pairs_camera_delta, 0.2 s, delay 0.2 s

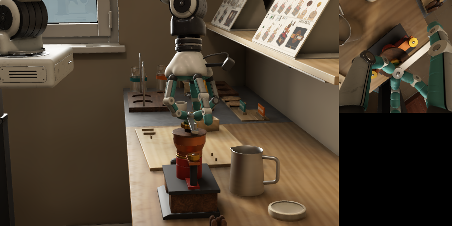R 44 14 1232, 1 100 1, -100 1 -7, 14, tips 0 -16 132, 91 -30 145, 11 13 132, -7 10 132, -99 -33 140. Base. Camera 488, -1 -97 -22

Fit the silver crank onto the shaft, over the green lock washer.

position x=+1 y=+2 z=+1 rotation rx=-0.1 ry=+0.0 rz=-0.1 grip=-14 thumb thumb_x=+0 thumb_y=+10 thumb_z=-8 index index_x=+0 index_y=+0 index_z=+0 middle middle_x=-3 middle_y=-9 middle_z=-5 ring ring_x=+1 ring_y=-3 ring_z=-1 little little_x=-1 little_y=+0 little_z=+0 | base forward=+0 left=+0 turn_left=+0.0
